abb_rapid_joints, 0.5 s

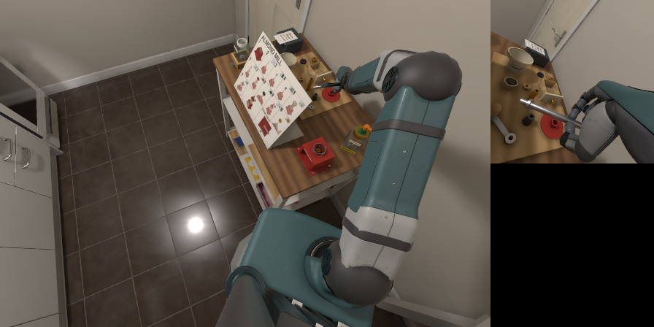R joints -8 52 88 -8 2, 754 116 1038, 20 5 -98, 97 11 21, 0, tips 18 35 106, 20 55 108, 7 45 63. Torso joints 797. Base. Head 24 66. Camera -5 197 1725, 37 16 -91, 40 -92 0
MoveAbsJ [-8.2,51.6,87.7,-8.2,2.1], vmax, fine, tool0;
g_MoveTo 0.0;
Set_thumb [17.7,35.1,106.2];
Set_index [19.6,54.9,108.0];
Set_middle [6.6,44.7,63.0];
Set_torso [796.9];
Set_base [0.0,0.0,0.0];
Set_head [23.7,65.9];

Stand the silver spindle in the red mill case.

MoveAbsJ [-9.0,41.1,101.2,-17.4,-15.4], vmax, fine, tool0;
Set_thumb [18.1,39.3,104.2];
Set_index [20.1,50.2,105.5];
Set_middle [6.6,44.3,63.3];
Set_base [0.2,0.0,0.0];
